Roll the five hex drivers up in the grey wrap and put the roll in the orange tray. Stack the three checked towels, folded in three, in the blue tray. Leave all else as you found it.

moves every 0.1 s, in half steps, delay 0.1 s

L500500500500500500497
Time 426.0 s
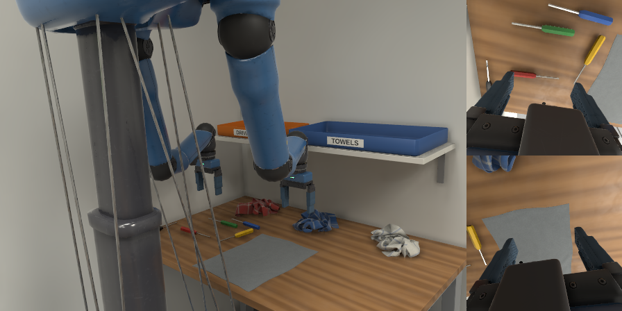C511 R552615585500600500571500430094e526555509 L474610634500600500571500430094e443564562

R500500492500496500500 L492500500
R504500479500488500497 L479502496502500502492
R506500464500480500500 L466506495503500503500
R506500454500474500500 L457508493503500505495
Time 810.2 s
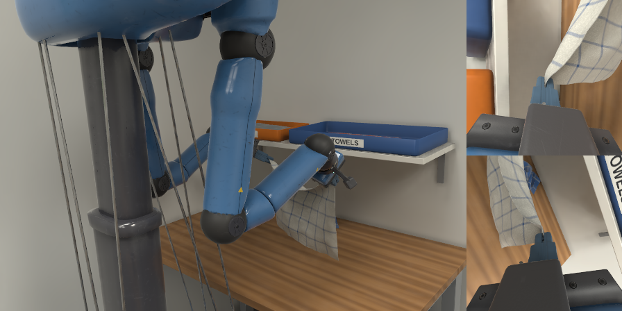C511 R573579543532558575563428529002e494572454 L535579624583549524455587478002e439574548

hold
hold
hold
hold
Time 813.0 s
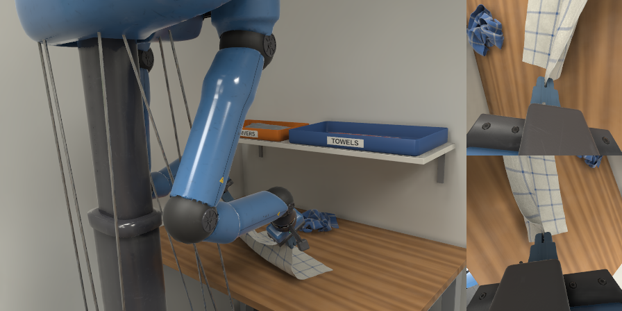C511 R536621524519576562579451537002e483557422 L496622607548587508421547462002e429573532

R458552478492500508500 L459550480493500516500
R459550480492502510500 L459550480493500516500
R461546482494502510500 L463548481493500514500
R463544481493500508500 L465544481494500511500
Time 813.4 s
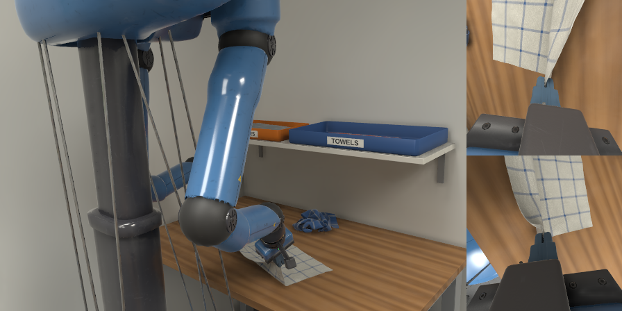C511 R528632520515580558582457539002e490556417 L488632603539592504416537460002e428573530

R466540483495500505500 L466540483494500511500
R468538485495500505500 L466538485496500511500
R468536485495500507500 L470536484496500509500
R471532488497502507500 L472534486496500509500
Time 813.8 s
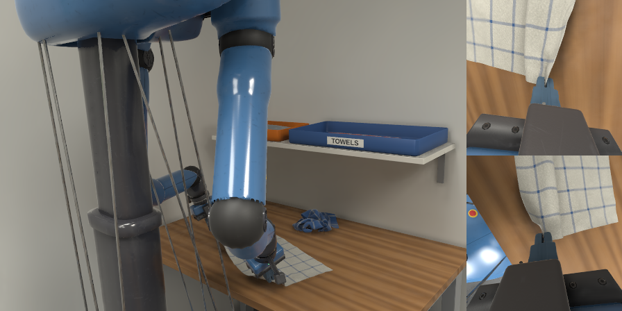C511 R521641516511583555583462540002e503556413 L480641599532595500414529459002e428573528

R477526491497502505500 L477526489497500507500
R484518491497500503500 L484516493497500505500
R491508496 L491508496
hold
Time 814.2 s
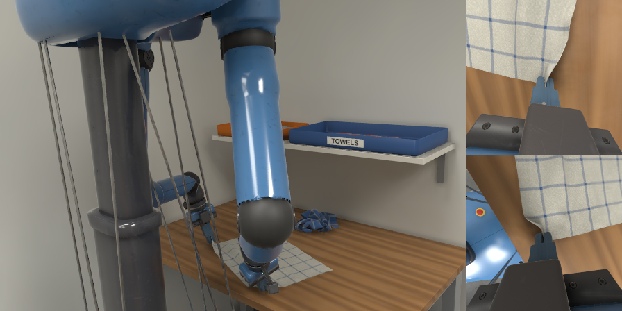C511 R516646514509584553585465540002e514557413 L476646597528596498413524458002e428573527

L500500500
hold
R500500500500500500512 L500500500500500500512
R500498500
R500496498500500500521 L498498500500500500521
R502494489 L491496506
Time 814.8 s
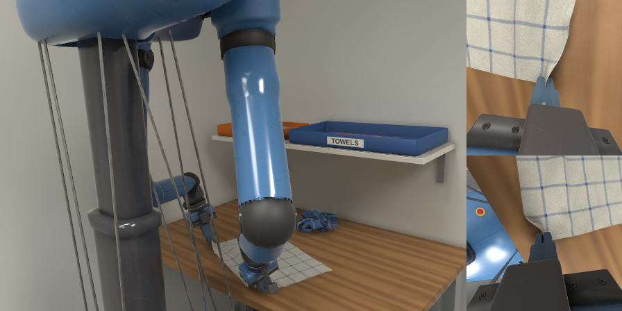C511 R516646514509584553585465540002e515557413 L476646597528596498412524458002e428573527

R506492482500500500523 L484494510500500500512
R513488477 L478492511
R517484474500500500525 L474488512
R515476482 L480476511
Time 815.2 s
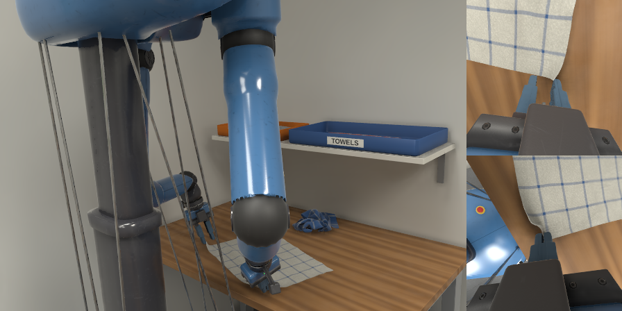C511 R518644510509584553585465540005e509554410 L472645599528596498413524458025e429573527

R513470493500500500508 L487468507500500500503
R511470502 L495470503
R509476504 L498476500
R505488503 L500486500
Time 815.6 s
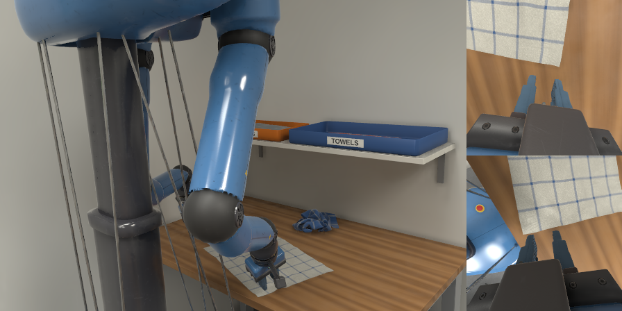C511 R520638508509584553585465540028e492551410 L469639601528596498413525458028e430573526

R502496502
hold
hold
R506498507498494498500 L507498492498492502500
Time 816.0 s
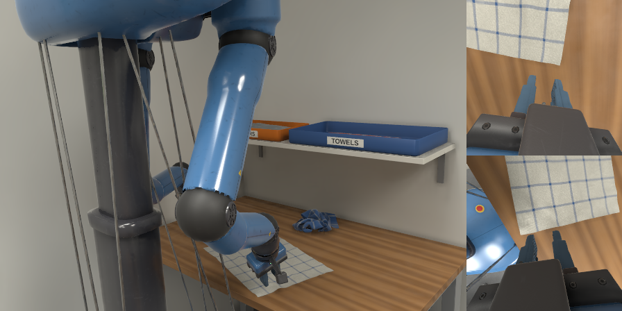C511 R521636509509584553585465540028e489551411 L469637601528596498413524458028e430573526

R512496516495484497503 L513496485497482503503
R518494525492476493500 L518494478497474503500
R523494530490472492505 L522492471497470505505
R523496532488470492500 L525494464497466505500
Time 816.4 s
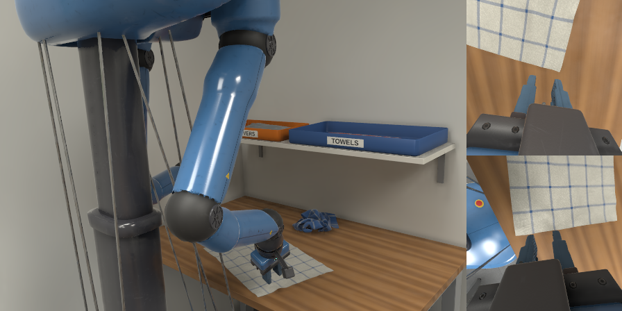C511 R524635512506586551579465551028e483554418 L472636598526597500418522447028e427572524

R524496534489468494500 L527494463495466505506
R524498536489468494500 L526496461495466505500
R525498538488468492503 L526498461495466503500
R523500538490468492500 L526500459495466503500
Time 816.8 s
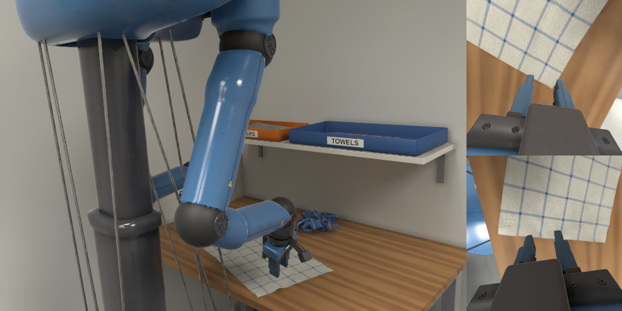C511 R529635519499590544562466571033e486562429 L477635589521598503433517427034e421571521

R523500538490470492500 L528498459495466503504
R523500540488470492500 L527498457495466505500
R525500541488468492503 L527500455495464505500
R526502543490468492500 L530502452495464503500
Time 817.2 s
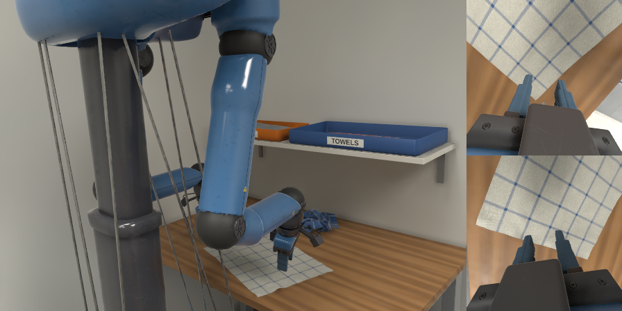C511 R534635528495593535541470586036e495569440 L483635580517598505454512412038e414570524

R525502548490470492500 L532504448495466503500
R524504554488470492500 L533504444495466505500
R527506558488468492503 L534506441495466505503
R525508560490468492500 L534510439495466503500
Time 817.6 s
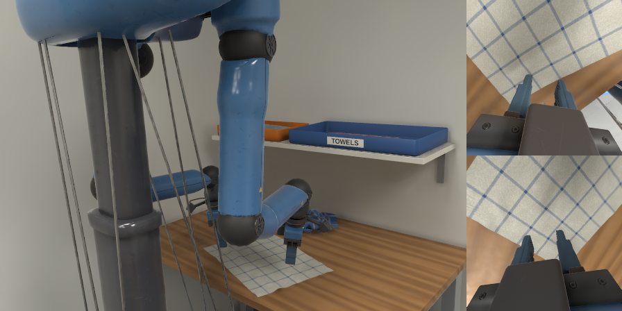C511 R540636538493596525517476596039e505573454 L490636568512599506479508403038e411570531

R525510558490470492500 L533510437495464503504
R522512555490470494500 L534512439493464504500
R520512553490468492500 L532514442493466504500
R519514547490468492500 L528514449495466505500
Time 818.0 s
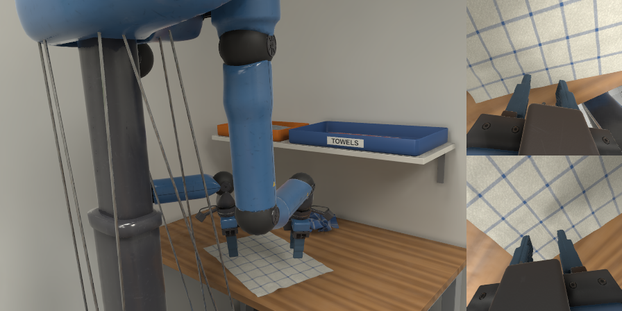C511 R546638551493599516492484598042e514574471 L497638555507600505505504400042e414572539

R517514539490470492503 L523514456495466505500
R513516530490474494500 L519518463495470503500
R509520525492478493500 L516520470495474503500
R509524521493480495500 L513524475495476503500
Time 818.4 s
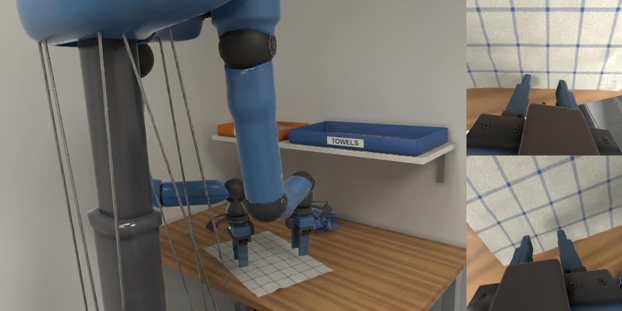C511 R550642560496600506469493595042e519572484 L503642545503600503530502405042e421573542

R507528515493480495503 L512528479497478503500
R505524511495484495500 L507524484498484502500
R501516506497490497500 L506516490498488500500
R500508502 L503508495
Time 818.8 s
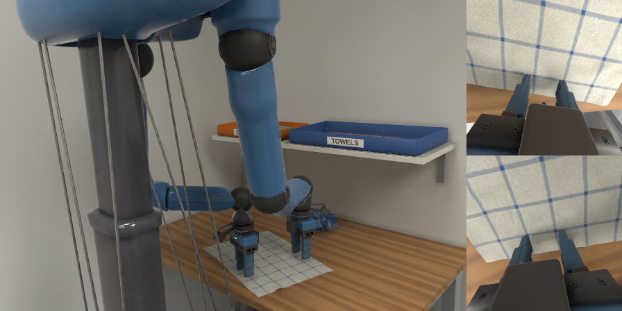C511 R551648564500600500454500589045e522570492 L505648539500600501546501411042e427574543

R500502500500498500500
hold
hold
hold
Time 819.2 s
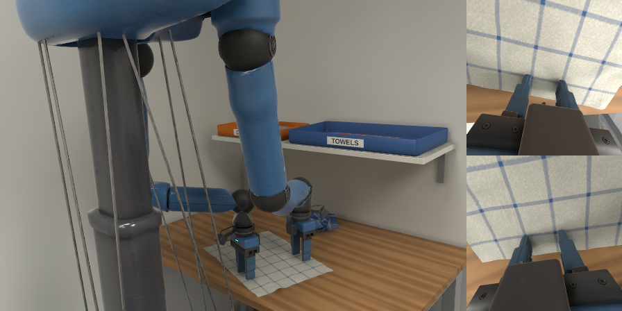C511 R551649564500600500453500588045e522570493 L505649539500600500547500412042e427574543

hold
R500500500 L500502500
R500502500 L500504500
L500504500
R500502500 L500504500
R500502500500500500493 L500506500500500500495
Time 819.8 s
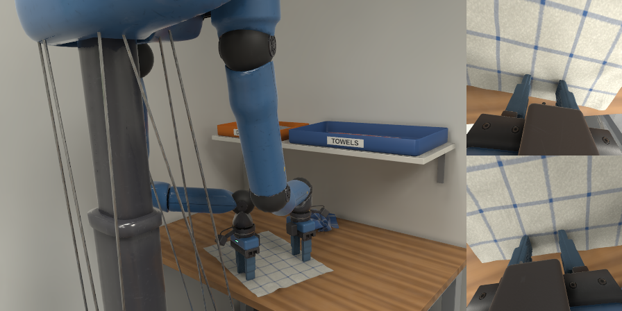C511 R551649564500600500453500588045e522570493 L505649539500600500547500412042e427574543

L498506500
hold
hold
hold
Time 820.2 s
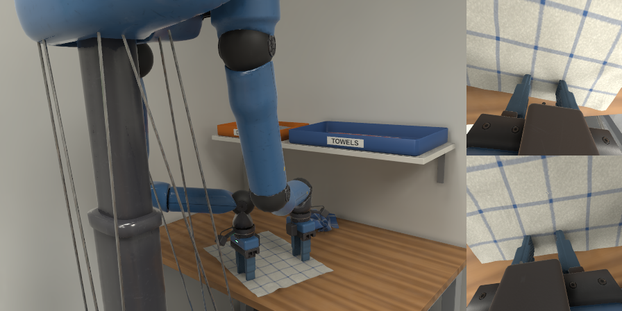C511 R551649564500600500453500588038e522570493 L505649539500600500547500412041e427574543

R500502500
R500502500500500500494 L500504500500500500494
hold
R500502500
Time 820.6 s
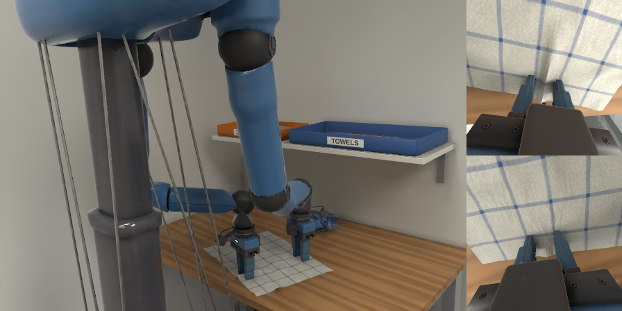C511 R551649564500600500453500588032e522570493 L505649539500600500547500412032e427574543

L498506500
R500504500500500500494 L498506500500500500494
hold
L500504500
R500502500
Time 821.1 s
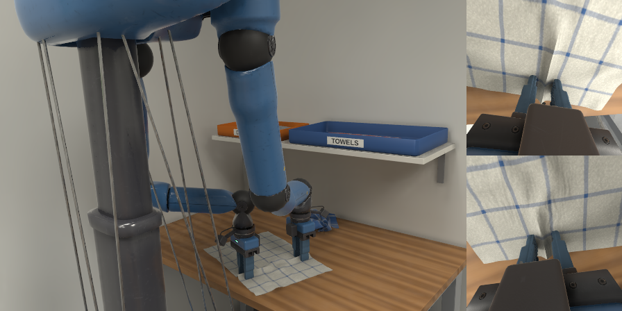C511 R551649564500600500453500588026e522570493 L505649539500600500547500412026e427574543

R500502500500500500493 L498506500500500500493
R500504500
hold
L498504500
R500504500500500502494 L498504500500500500494
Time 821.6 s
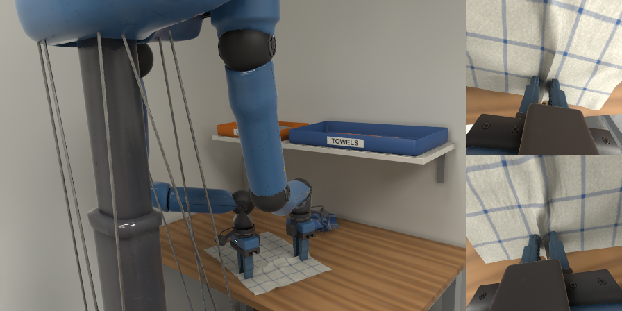C511 R551649564500600500453500588019e522570493 L505649539500600500547500412019e427574543

L498506500
hold
hold
R500502500500500500495 L498506500500500500495
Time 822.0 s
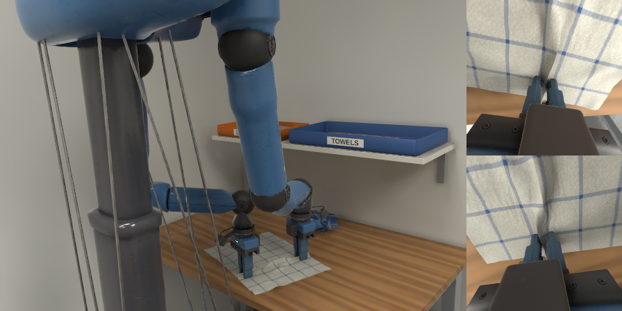C511 R551649565500600501453499588014e522570493 L505649539500600500547500412014e427574543

hold
R500504500
hold
R500504500500500500495 L498504500500500502495
hold
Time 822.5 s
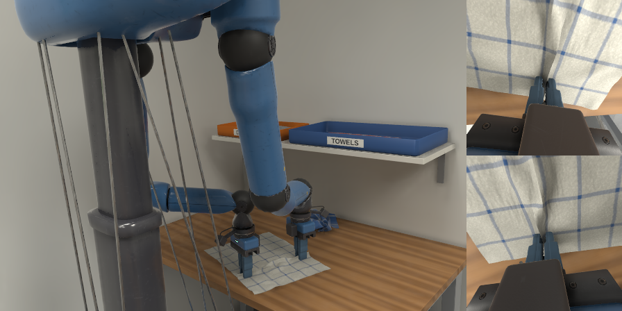C511 R551649565500600501453499588007e522570493 L505649539501600500547500412008e427574543

L500506500
hold
hold
L498506500500500500490
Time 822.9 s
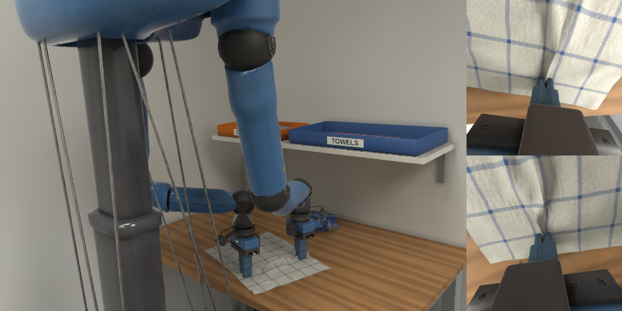C511 R551649565500600501453500588002e522570493 L505649539500600500547500412002e428574543

hold
hold
R498492502 L498494502
R497480505 L497482505
R499464504500502500500 L496464509
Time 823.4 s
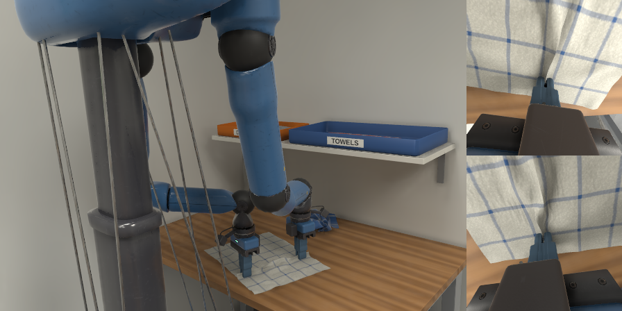C511 R551649565500600501453500588002e522570493 L505649539500600500547500412002e427574543

R501450504500504500500 L494450511500502500500
R505438503502510502500 L496440519504512501500
R509432502507518505500 L496434528509520502500
R516428499511524504500 L498428535511524504500
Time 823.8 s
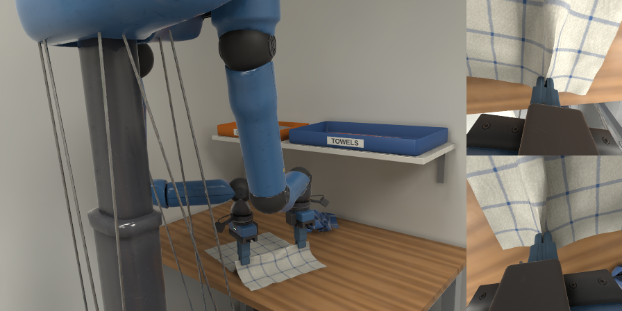C511 R552638566500600502457498590002e522570491 L504638542500600501543501410002e425574542

R521422493511528504500 L499422543511526506500
R525422491511528504500 L504422546511528506500
R526426488511528504500 L510426545513528505500
R524434487511528504500 L519432539513528503500
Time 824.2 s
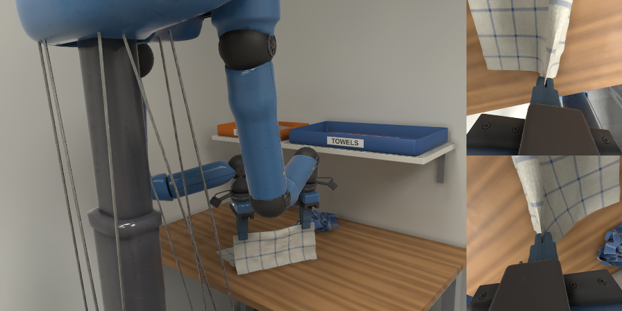C511 R556621565498599511476489596002e522571487 L504621551498600509525510404002e426574542

R524442487511530502500 L522440534513530501500
R526446486510530500500 L526446535512530499500
R527448484510530498500 L529450537512530499500
R527452482510530498500 L531452538512530499500
